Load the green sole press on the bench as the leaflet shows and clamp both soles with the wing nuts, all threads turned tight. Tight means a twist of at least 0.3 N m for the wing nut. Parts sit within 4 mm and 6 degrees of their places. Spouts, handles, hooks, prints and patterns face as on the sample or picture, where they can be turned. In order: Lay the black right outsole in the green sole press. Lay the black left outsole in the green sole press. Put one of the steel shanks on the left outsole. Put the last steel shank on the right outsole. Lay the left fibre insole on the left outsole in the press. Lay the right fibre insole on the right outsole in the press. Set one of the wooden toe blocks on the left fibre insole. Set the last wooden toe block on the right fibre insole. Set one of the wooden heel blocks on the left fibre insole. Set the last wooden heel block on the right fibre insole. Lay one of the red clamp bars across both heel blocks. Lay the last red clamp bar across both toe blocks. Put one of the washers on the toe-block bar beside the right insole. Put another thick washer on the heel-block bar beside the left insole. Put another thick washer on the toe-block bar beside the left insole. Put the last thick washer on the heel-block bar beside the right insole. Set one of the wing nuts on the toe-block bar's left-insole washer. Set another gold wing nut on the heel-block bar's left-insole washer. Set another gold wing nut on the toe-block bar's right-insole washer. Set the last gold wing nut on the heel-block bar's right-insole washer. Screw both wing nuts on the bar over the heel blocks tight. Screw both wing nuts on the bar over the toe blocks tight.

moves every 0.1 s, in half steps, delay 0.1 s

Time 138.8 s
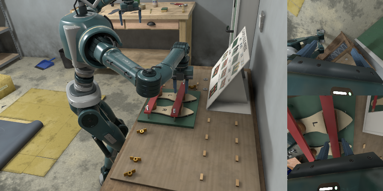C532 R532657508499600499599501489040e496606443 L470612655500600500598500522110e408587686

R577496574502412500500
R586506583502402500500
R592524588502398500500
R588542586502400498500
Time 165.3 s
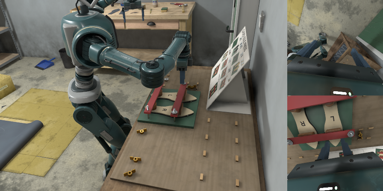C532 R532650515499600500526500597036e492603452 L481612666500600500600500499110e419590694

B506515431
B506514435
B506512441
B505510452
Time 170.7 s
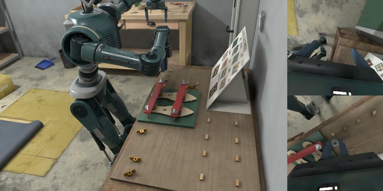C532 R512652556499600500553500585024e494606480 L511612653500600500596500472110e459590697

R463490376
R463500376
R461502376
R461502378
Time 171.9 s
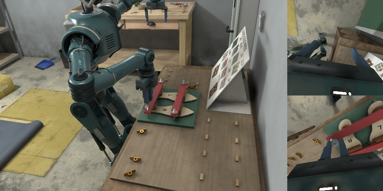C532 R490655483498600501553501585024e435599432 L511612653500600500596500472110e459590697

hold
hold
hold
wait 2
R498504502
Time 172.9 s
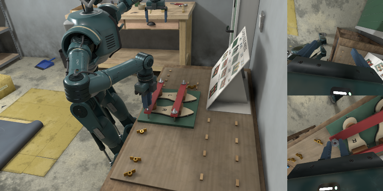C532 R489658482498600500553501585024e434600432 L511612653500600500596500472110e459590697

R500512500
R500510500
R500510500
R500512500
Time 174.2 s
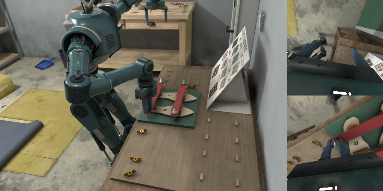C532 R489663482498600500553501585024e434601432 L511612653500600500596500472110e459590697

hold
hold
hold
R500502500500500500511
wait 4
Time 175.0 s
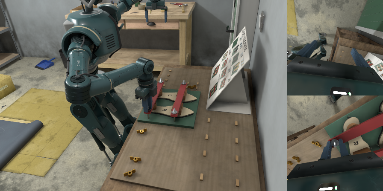C532 R489663482498600500553501585024e434601432 L511612653500600500596500472110e459590697

hold
R500500500
R500488500
R502472502
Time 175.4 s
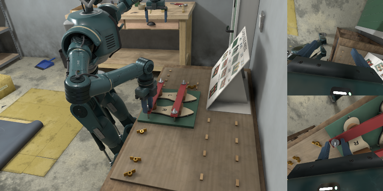C532 R489663482498600500553501585035e434601432 L511612653500600500596500472110e459590697

R507452507500498500500
R514440518500496500500
R535452539500490500500
R557470561500484500500
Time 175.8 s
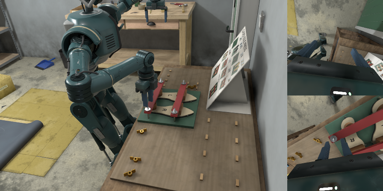C532 R492652485498600500551501586035e441600433 L511612653500600501596500472110e459590697

R575486580500478500500
R585496591500476500500
R587500595500474500500e618508569
R589500598502474500500
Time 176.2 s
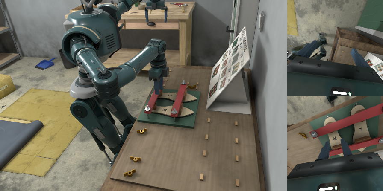C532 R509650503498600500536501593035e467603446 L511612653500600501596500472110e459590697

R589498596502474498500
R589500596500474498500
R591500596500474498500
R591502596500474498500
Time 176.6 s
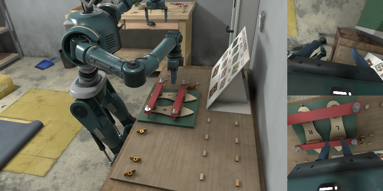C532 R528650524498600500516501599035e487603467 L511612653500600501596500472110e459590697

R587512591502476498500
R582528587502476498500
R566550569500480498500
R548568548500488496500
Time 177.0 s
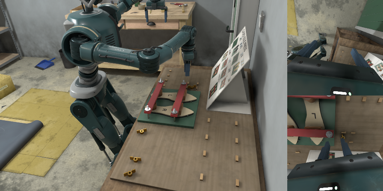C532 R546654544498600500498500600035e498603491 L511612653500600501596500472110e459590697

R526576521500494496500
R509574505
R502558498
R502536498
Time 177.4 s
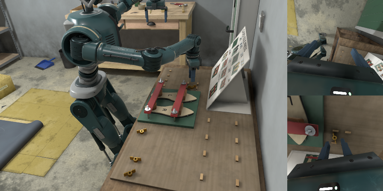C532 R550669549499600500494500600035e497609496 L511612653500600501596500472110e459590697

R500518498500500500500
hold
hold
hold
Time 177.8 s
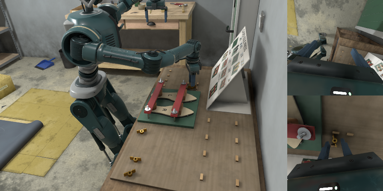C532 R550672549499600500493500600035e497611497 L511612653500600500596500472110e459590697

R502508498500500500495
R502518498500498500500
R502528498
R502532498500498500500
R502526498
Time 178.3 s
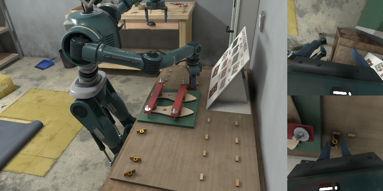C532 R551677548499600500492500600030e497613498 L511612653500600500596500472110e459590697

R500516500
hold
hold
hold
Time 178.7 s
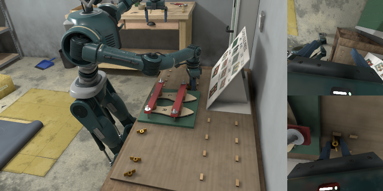C532 R551679548499600499492501600031e497613498 L511612653500600500596500472110e459590697

R498506500502500500477
hold
hold
R499504506
hold
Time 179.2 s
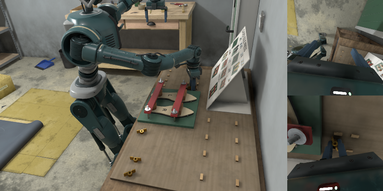C532 R551679547500600500492500600017e497613498 L511612653500600501596500472110e459590697

hold
R498498502
R498484502
R500458500
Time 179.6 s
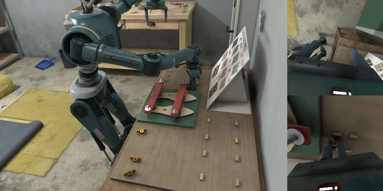C532 R551679548499600500492500600016e497613497 L511612653500600501596500472110e459590697

R500434500
R497420496500506502500
R489416491500518502500
R478426479498540500500
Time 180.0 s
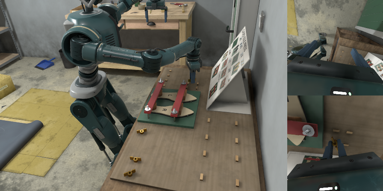C532 R550664548499600500496500600016e498605493 L511612653500600500596500472110e459590697

R464442467498566500500
R457466458500584502500
R455492456500588502500e477520443
R460510463500576502500e478526453
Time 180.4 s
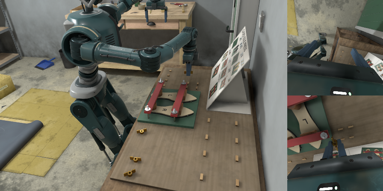C532 R543653540499600500546500589016e494605481 L511612653500600500596500472110e459590697

R473516474500554500500e482518466
R486512486500530500500e490506481
Re497502494
hold
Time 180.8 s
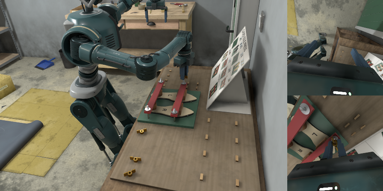C532 R537656535499600500573501568016e492607476 L511612653500600500596500472110e459590697

hold
hold
R500502500
R502506498
R504510497
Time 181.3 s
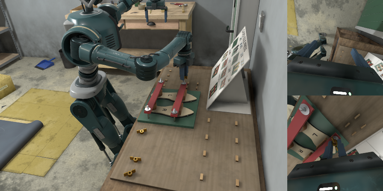C532 R538656535499600500573501568016e492607476 L511612653500600500596500472110e459590697

R502512498
R500512500
R500510500
R500512500
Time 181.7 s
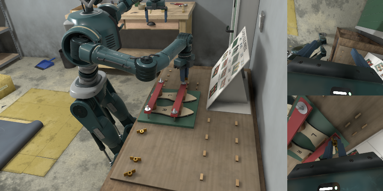C532 R538658535499600500573501568016e492608476 L511612653500600500596500472110e459590697

R500512500
R500512500
R500510500
R502510500
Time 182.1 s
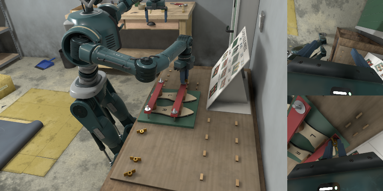C532 R538661535499600500573501568016e491609476 L511612653500600500596500472110e459590697

R502512500
R502500500
hold
hold
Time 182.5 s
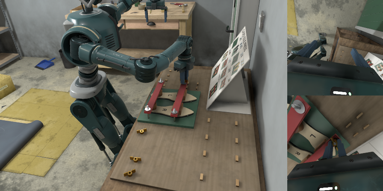C532 R538661535499600500573501568016e491609476 L511612653500600500596500472110e459590697

hold
hold
hold
R502500500500500500514
hold
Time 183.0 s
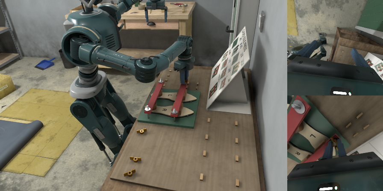C532 R538661535499600500573501568021e491609476 L511612653500600500596500472110e459590697

R500500502
hold
hold
R500492500
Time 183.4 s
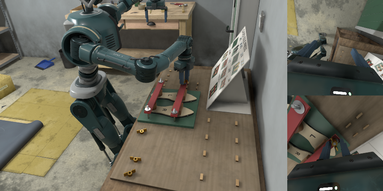C532 R538661535499600500573501568030e491609476 L511612653500600500596500472110e459590697

R500480500
R500466500
R500454498
R495460491500506500500
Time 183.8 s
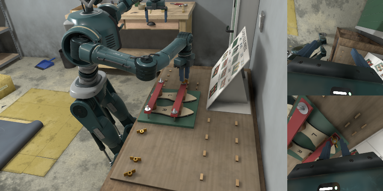C532 R538654535499600500573501568030e492606476 L511612653500600500596500472110e459590697

R487478478500514500500
R474494452500530500500
R459498424500548500500
R448500403500560502500
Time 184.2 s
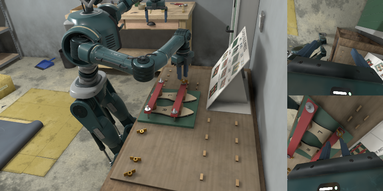C532 R533651525499600500586501550030e487605466 L512612653500600500596500472110e459590697

R443500392500566502500
R439502388500570500500
R437502387498572500500
R439500390498570502500
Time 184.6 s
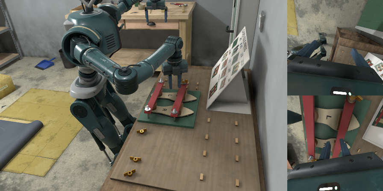C532 R519651500500600500600500500030e468606447 L511612653500600500596500472110e459590697

R439500388500570502500
R439500388500570502500
R439500390500570500500
R437500387498570500500
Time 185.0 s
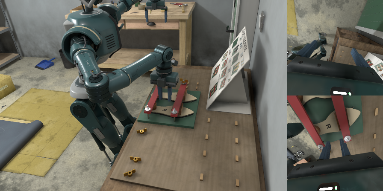C532 R506651476499600500586501449030e444602434 L511612653500600500596500472110e459590697

R439500388498570502500
R439504388500570502500
R439512388500570500500
R439530388498570500500
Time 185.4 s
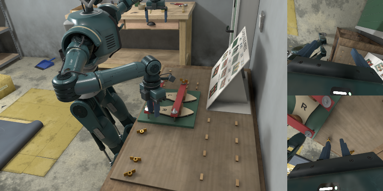C532 R493652451499600500547501412030e421595431 L511612653500600500596500472110e459590697

R439552388500572500500
R443566394500568500500
R448570401498562500500
R458560420498548500500
